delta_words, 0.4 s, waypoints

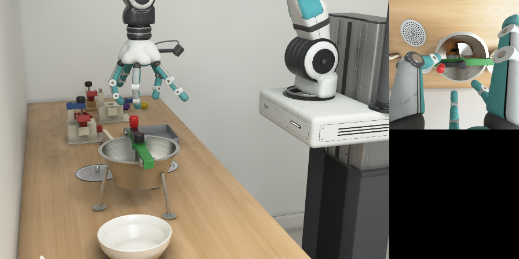R -133 311 1219, -1 100 0, -62 0 -78, 84, tips 0 -55 147, 113 -37 129, 28 39 147, -28 39 147, -113 -37 129. Camera 588, 0 31 95, 100 -1 0

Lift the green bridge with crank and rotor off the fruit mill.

R left 1 down 13 near 19 cw 17 close 16t500507500i500500499m499497500r501497500l500500499
